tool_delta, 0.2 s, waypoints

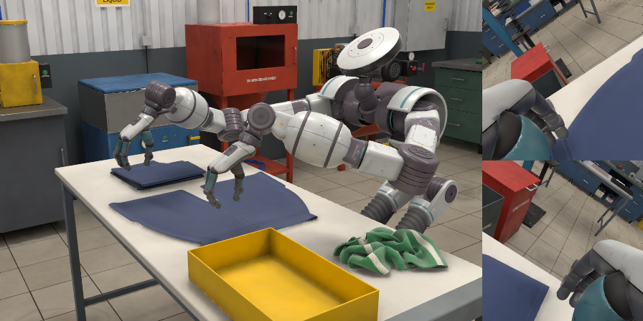R -365 525 1747, 2 100 0, -84 2 -54, 49, tips 22 23 153, 30 92 155, 6 93 154. L -52 543 1444, 1 100 2, 85 -2 53, 49, tips 21 -23 153, 30 -93 155, 6 -93 154. Base. Camera 658, 0 29 96, 100 1 0

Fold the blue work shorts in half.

R530559537498499502501t500499500i500500500m500500500 L489453527502499500501t500500500i500500500m500500500 B500500500
